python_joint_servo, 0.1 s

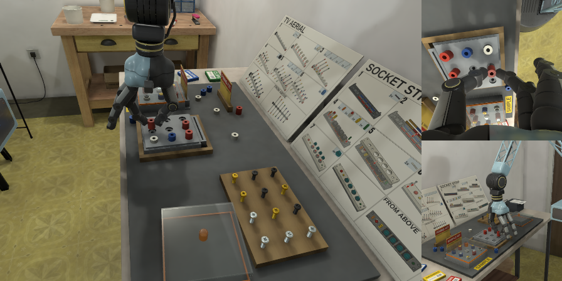R joints -9 38 43 126 -43 34 -91, 413 365 90, -5 1 -100, -99 9 5, 14, tips 0 -20 176, 30 95 176, 0 17 178, -30 94 176. Torso joints 566. Camera 434 -233 483, 19 77 -61, 98 -18 7
arm.servo_j([-0.155, 0.661, 0.751, 2.195, -0.753, 0.595, -1.591])
arm.gripper.move(0.014)
arm.move_thumb(0.000, -0.020, 0.176)
arm.move_index(0.030, 0.095, 0.176)
arm.move_middle(0.000, 0.017, 0.178)
arm.move_ring(-0.030, 0.094, 0.176)
torso.move(0.566)

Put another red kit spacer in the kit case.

arm.servo_j([-0.166, 0.669, 0.738, 2.196, -0.764, 0.585, -1.581])
arm.gripper.move(0.000)
arm.move_thumb(0.000, -0.012, 0.173)
arm.move_index(0.030, 0.095, 0.177)
arm.move_middle(0.000, 0.007, 0.175)
